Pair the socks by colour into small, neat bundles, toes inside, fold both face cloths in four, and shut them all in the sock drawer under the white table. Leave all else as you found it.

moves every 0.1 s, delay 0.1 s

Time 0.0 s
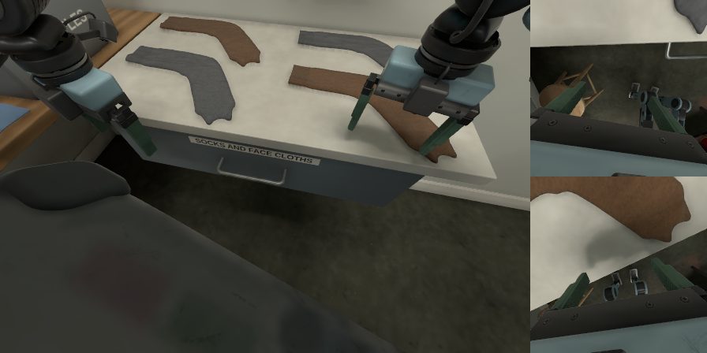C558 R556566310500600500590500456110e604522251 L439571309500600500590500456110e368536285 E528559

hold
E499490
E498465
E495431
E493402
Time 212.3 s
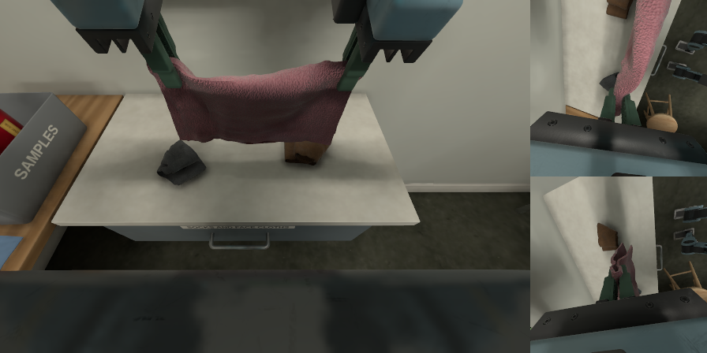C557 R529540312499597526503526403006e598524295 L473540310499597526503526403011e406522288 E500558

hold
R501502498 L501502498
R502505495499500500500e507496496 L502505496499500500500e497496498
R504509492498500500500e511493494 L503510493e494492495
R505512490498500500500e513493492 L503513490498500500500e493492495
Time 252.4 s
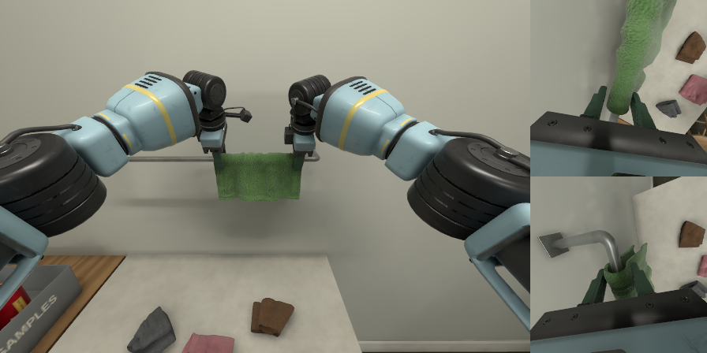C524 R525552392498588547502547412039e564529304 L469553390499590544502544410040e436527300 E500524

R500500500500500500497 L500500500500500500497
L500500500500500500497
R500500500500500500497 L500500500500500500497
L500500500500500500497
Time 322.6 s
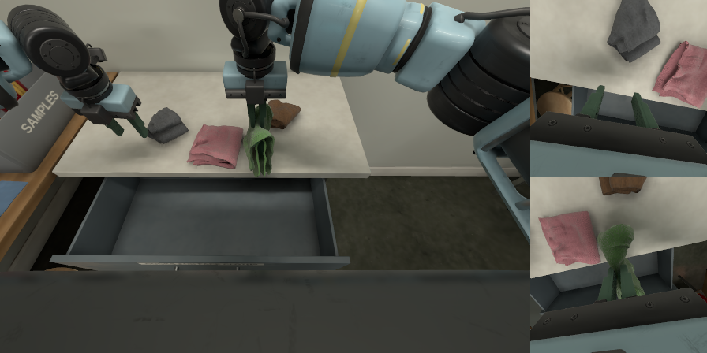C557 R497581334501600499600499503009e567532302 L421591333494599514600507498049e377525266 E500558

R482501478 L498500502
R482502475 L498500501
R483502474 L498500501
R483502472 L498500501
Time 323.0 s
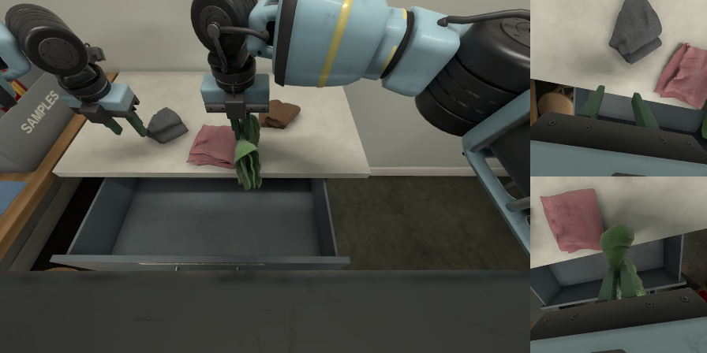C557 R489582324500600499600500503009e563532302 L420591334493599514600507498049e377525266 E500558

R483502472 L498500500
R484503473 L498500500
R484504474
R485504477e487499499 L499500501
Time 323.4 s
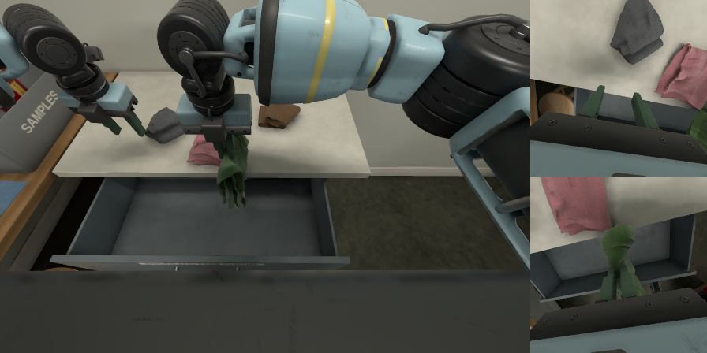C557 R482583312500600499600500503009e559533302 L420591334493599514600507498049e377525265 E500558

R485504478e487497498
R485505482
R485508484
R486516486
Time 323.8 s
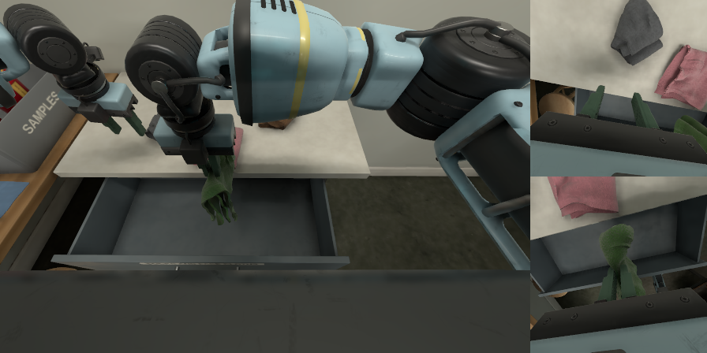C557 R476586303501600499600500503009e553533301 L419592335493599514600507498049e377525266 E500558

R485519487
R486525488
R488527491
R492528494
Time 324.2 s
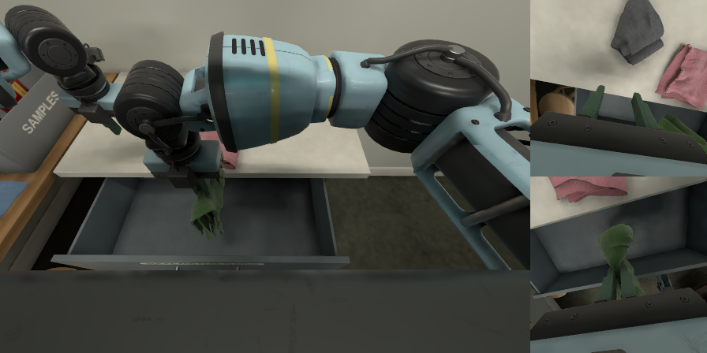C557 R470595298501600499600499503009e547538300 L419592335493599514600507498049e377525266 E500558

R495528497
R497527498
R499527500
R499528500
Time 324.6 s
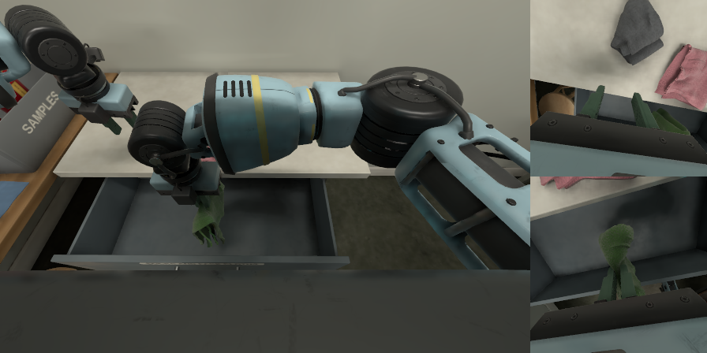C557 R468607296501600499600499503009e544544299 L419592335493599514600507498049e377525266 E500558

R500528500
R500525500
R500521500
R500516500
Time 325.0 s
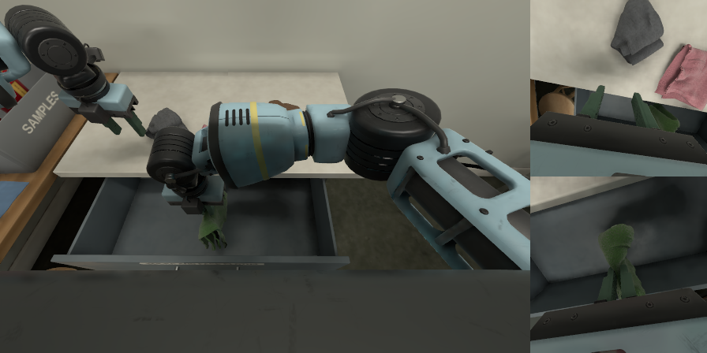C557 R468619296501600499600499503009e543551298 L419592335493599514600507498049e377525266 E500558

R500511500
R500505500
hold
hold
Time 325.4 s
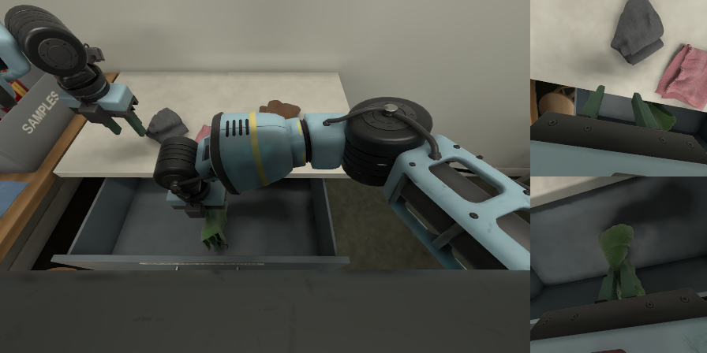C557 R468623296501600499600499503009e543553297 L419592335493599514600507498049e377525266 E500558

hold
R501502500
R502504500500500501500
R505507500501500503500
R507509500501501504500
R509511500500501504500
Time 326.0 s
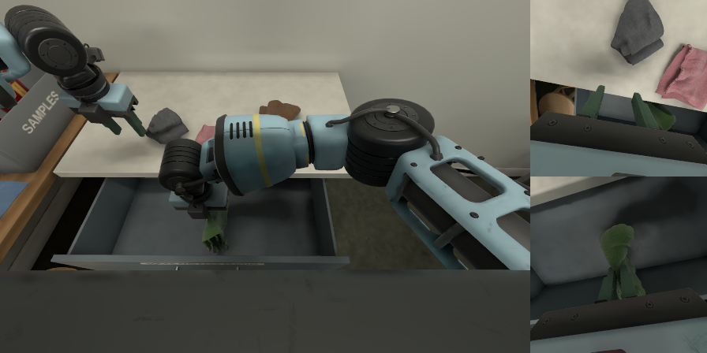C557 R469625296498600500600502503009e545554298 L419592335493599514600507498049e377525266 E500558

R511512500500500505500
R512512500500500506500
R513511500500500506500
R513511500500500506500
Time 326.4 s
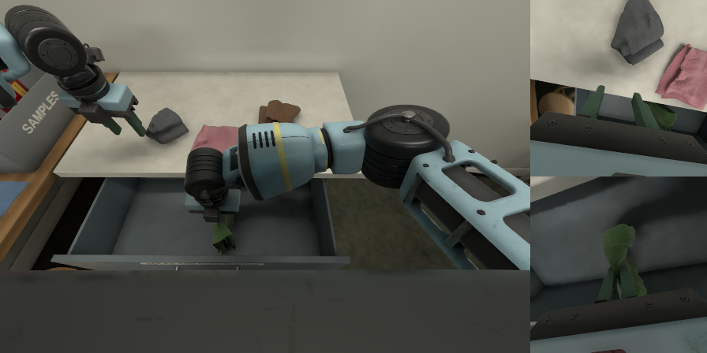C557 R473630297491600500600509502009e553558299 L419592335493599514600507498049e377525266 E500558

R513511500500500506500
R513511500500500506500
R512511500500500506500
R512512501500500506500
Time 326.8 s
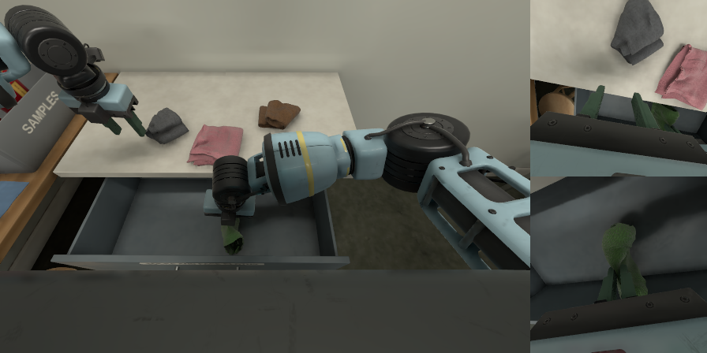C557 R479635297482598500598518502009e563561299 L419592335493599514600507498049e377525266 E500558

R512512500500500506500
R512512500500500506500
R512512500500500506500
R512512500499500506500
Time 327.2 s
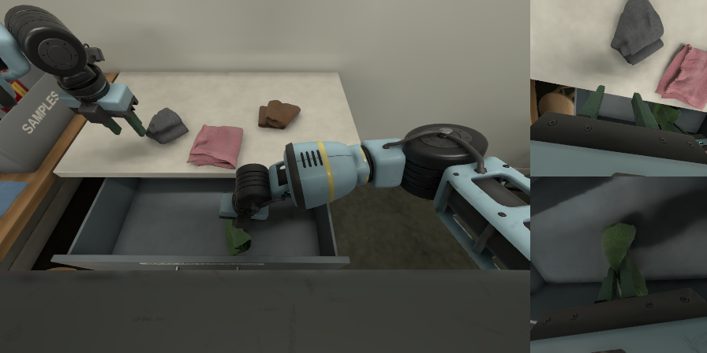C557 R484640297474597500597526502009e572565298 L419592335493599514600507498049e377525266 E500558

R513512500500500506500
R512512500500500506500
R512512500500500506500
R512512500500500507500
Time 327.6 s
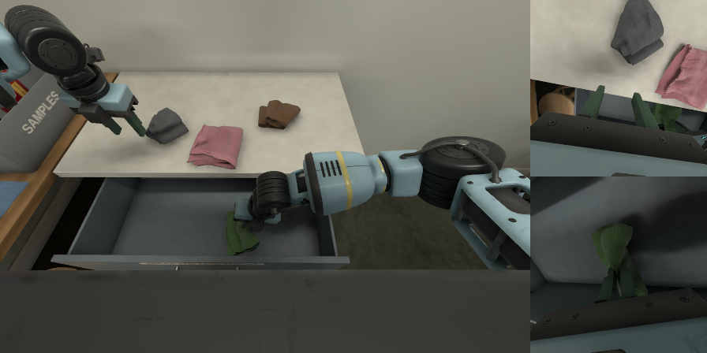C557 R490645297466594499594534502009e581569295 L419592335493599514600507498049e377525266 E500558

R512512500500500507500
R512512500500500507500
R512512500500500506500
R511511500500500506500
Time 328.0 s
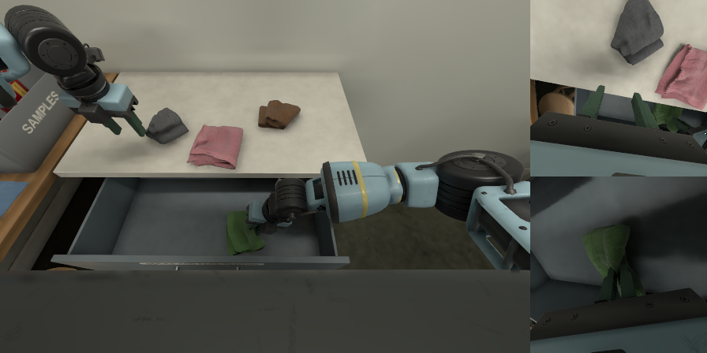C557 R495650297457590499590543502009e590573292 L419592335493599514600507498049e377525266 E500558

R509509500500500505500
R507506500500501503500
R504504500500501502500
hold
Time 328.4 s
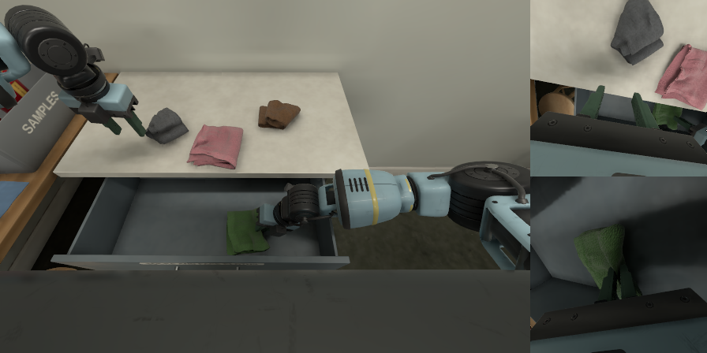C557 R499654297451587499587549502009e596576288 L419592335493599514600507498049e377525266 E500558

hold
hold
R498499500500500500510
R496498500500499500520
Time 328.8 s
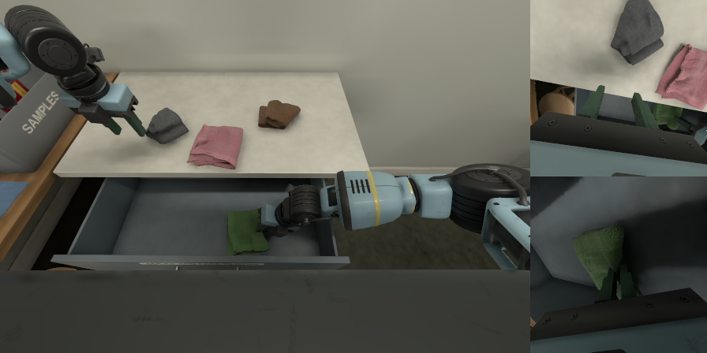C557 R500655297450587499587550502009e596576288 L419592335493599514600507498049e377525266 E500558

R495497501
R496497500
R498496500e500497503
R501495500e502495503
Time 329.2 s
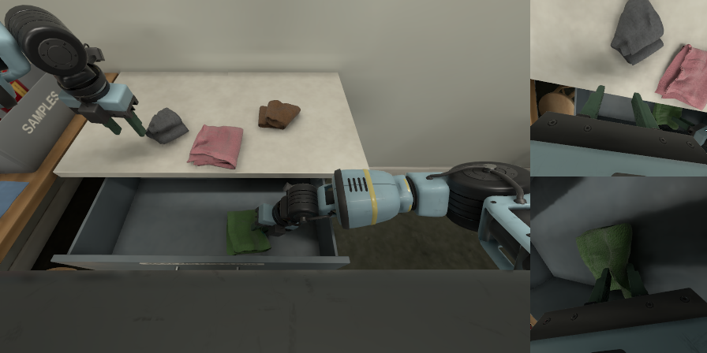C557 R498654297450587499587550502029e595576289 L419592335493599514600507498049e377525266 E500558

R503493500e504494502 L501500500
R505489500500500498500 L503499501
R507483500500500497500 L506500502
R509476500500499496505 L508501502
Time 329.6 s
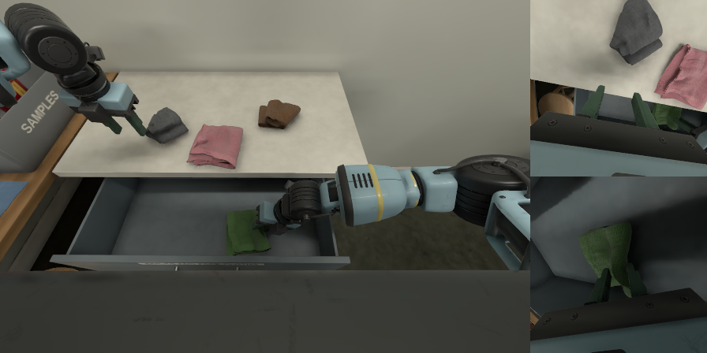C557 R499649297452588499588548502029e596573290 L420591335493599514600507498049e377525266 E500558

R511470500500500494500 L511502503
R512465500501500492504 L514502503499500501500
R513463501501500491500 L517502503
R512463501501500491503 L519502503499500501500
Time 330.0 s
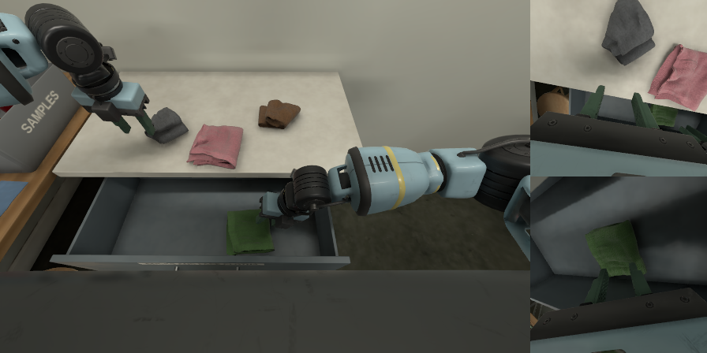C557 R504635297461592500592539503037e599564292 L426592336493599513600508498049e380525269 E500558

R512463501501500491500e500468508 L520502504499500501500e515495514
R513464501500500491504e501469506 L520502504499500501500
R514467501500500492500e501471504 L522502504499501501500
R515469501501500492504 L524504503499501501500
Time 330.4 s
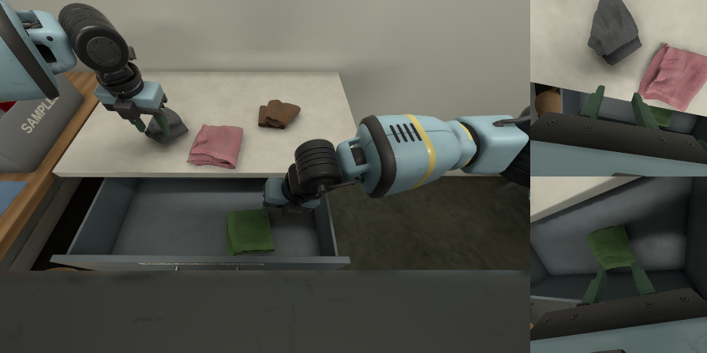C557 R510619298473596502596527503044e599551295 L434593338491599512600509497049e386524275 E500558

R517471504502500492500 L526504503499500502500
R519473508503500492503 L529504504499501502500
R522475514503500493500 L533505505499501502500
R524475520503501493504 L536506505499501501500e532500519
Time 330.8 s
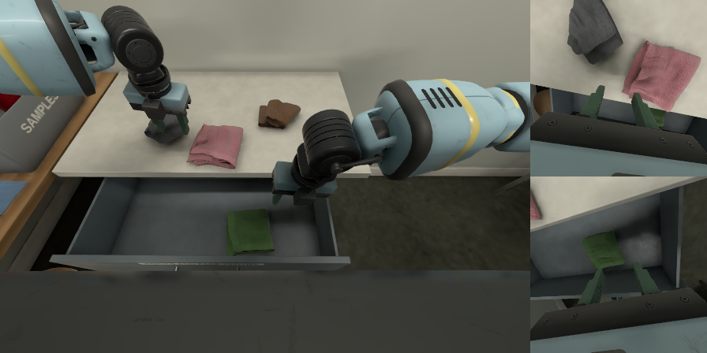C557 R517606300484599505599516504051e601539295 L446595340489599510599512496049e395524282 E500558

R525476525503501493500 L538507505499501501500
R524479528503501493504 L538508505499501502500
R523483529504500493500 L535508504499501502500
R521486530504500493504 L532508504
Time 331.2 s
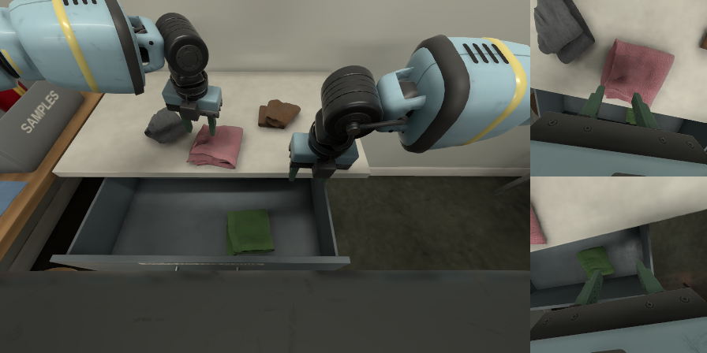C557 R528597312494599510600506503059e605532293 L462598342486599508599514494049e409525290 E500558

R518490530504501493500 L527510503500501501500
R515493531505502493503e495491501 L523511503e523504507
R513495533506501494500e494492503 L519513503500500501500
R512496535506501494503e493494503 L517514503
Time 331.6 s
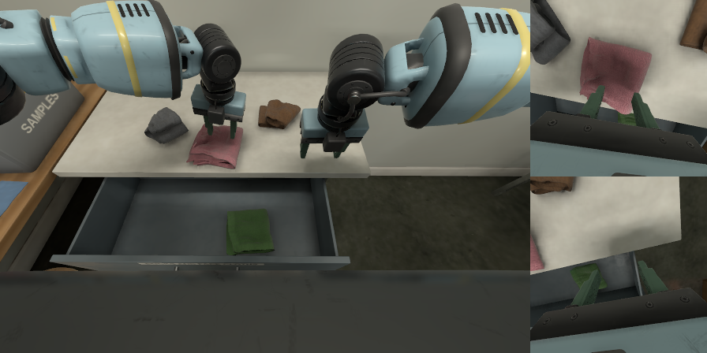C557 R535592325504598517600496502066e605528292 L473602344485598508599516493049e420528295 E500558

R511497533505501494500 L514514503
R508498529504501495500 L512512503
R505499521504501497500 L508510501500500501500
R503500514503501498500 L504506501
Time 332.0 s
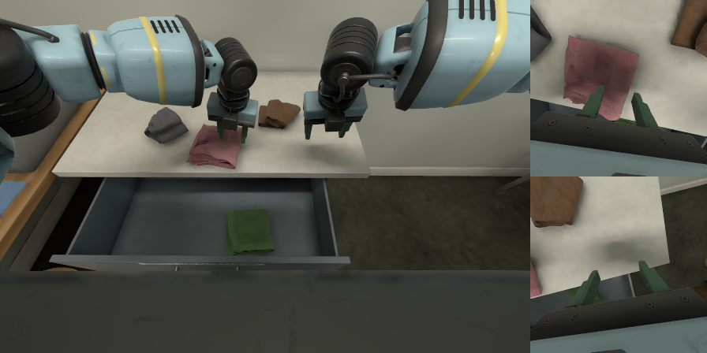C557 R539591339512596524599488500069e602526294 L479608345484598508598517493049e427531297 E500558

R501500507 L502503500
hold
hold
R500500500
hold
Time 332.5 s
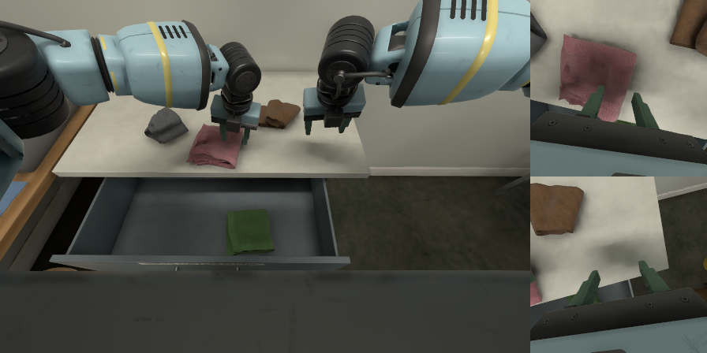C557 R539591341513596526599487499069e600526295 L480609345483598508598517493049e429533297 E500558

L500503500
L500507500
L500509501
L500509501
L500508500
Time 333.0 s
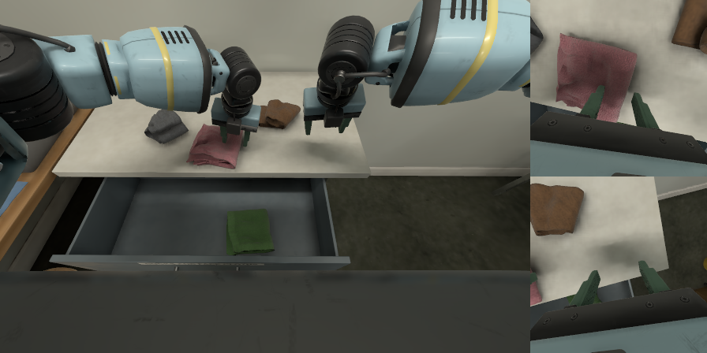C557 R539591341513596526599487499069e601526295 L480612345483598508598517493049e430534297 E500558

L500508500
hold
L500502500
hold
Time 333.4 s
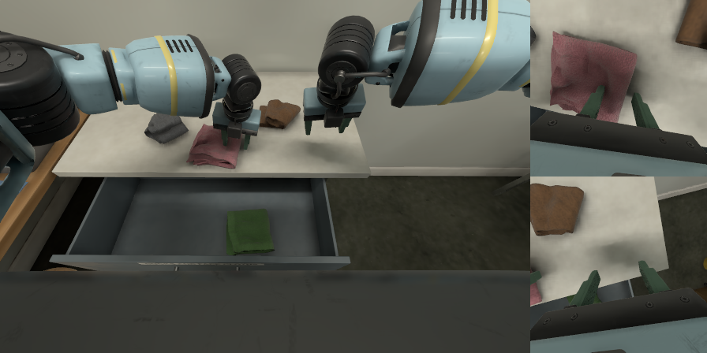C557 R539591341513596526599487499069e601526295 L480615345483598508598517493049e430536298 E500558

hold
L499501500
L499502501
L499504501
L500504500
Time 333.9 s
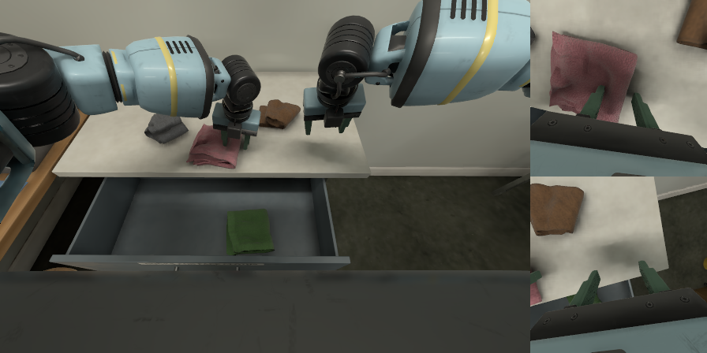C557 R539591341513596526599487499069e601526295 L480615346483598508598517493049e430536298 E500558

L499504500
L499504500
hold
L499503500
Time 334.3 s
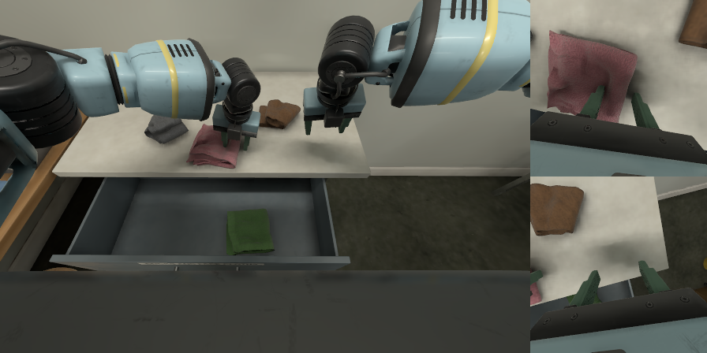C557 R539591341513596526599487499069e600526295 L480616346483598508598517493049e430537298 E500558

L498503501500500500493
L497503501500500501500
L496502500500500503487
L496502500500500504500
L496503500500499504490
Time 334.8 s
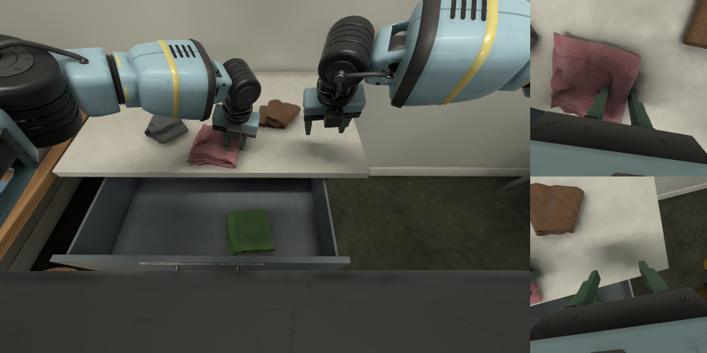C557 R539591341513596526599487499069e601526295 L479616346480598509598521493035e430537298 E500558

L495502500501499504490
L496503500501500506490
L495503500500500507500
L495503500500499508492
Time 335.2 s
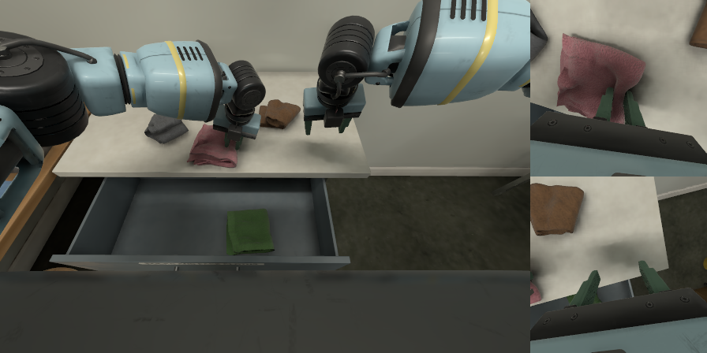C557 R539591341513596526599487499069e601526295 L477616346472596510596528494020e433537298 E500558

L495502500500499508500
L497503499500500506492
L498503500
hold
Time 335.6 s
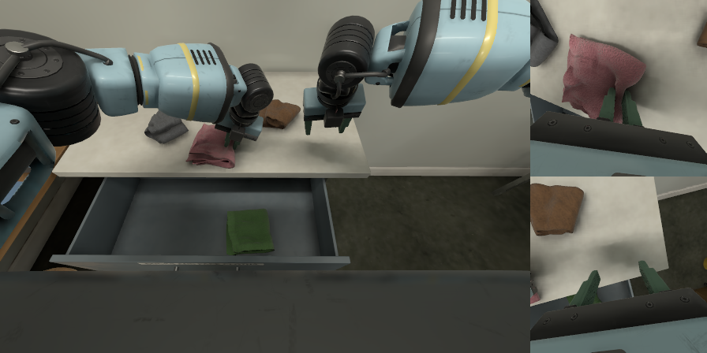C557 R539591341513596526599487499069e600526295 L476616346463593510593537495014e437537298 E500558

L498504499
L498504499500500500493
hold
L499504499
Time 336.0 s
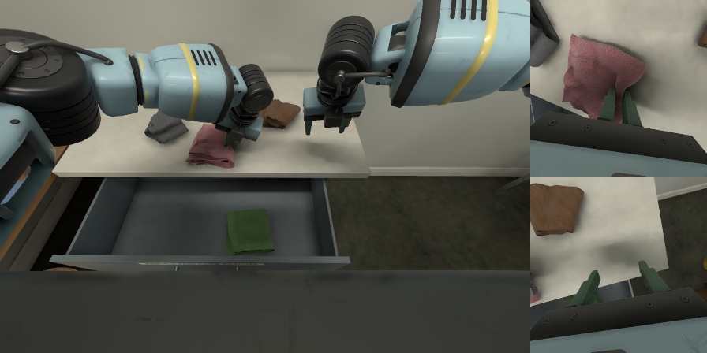C557 R539591341513596526599487499069e600526295 L476616346463592510593537495012e437537298 E500558

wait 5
L498500499499500499500
L497495498498500498500
L496488498498500496500
L494480498498500495500
